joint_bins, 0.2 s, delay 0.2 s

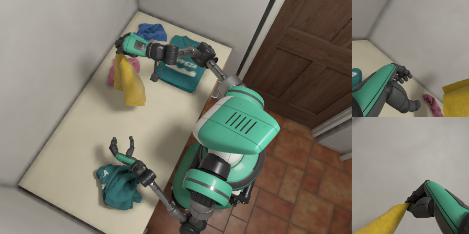R joints 98 32 -42 106 33 -83 32, 589 -108 1328, 73 -1 -68, 67 23 71, 0, tips 14 43 124, 21 50 125, 3 48 124, -12 47 122, -28 48 109. L joints -3 28 4 141 31 -42 87, 491 151 1020, 52 -84 -17, -85 -52 -1, 60, tips 15 -9 125, 21 -84 125, 4 -84 125, -12 -84 122, -28 -87 109. Torso joints 218. Base. Camera 142 349 2187, 14 -33 -93, -90 -43 2

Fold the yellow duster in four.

128 128 128 128 128 128 128 0 128 128 128 128 128 128 128 128 128 128 128 128 128 128 128 128 128 128 128 128 128 128 160 128 128 128 128 128 128 128 128 128 128 128 128 128 128 128 128 128 128 128
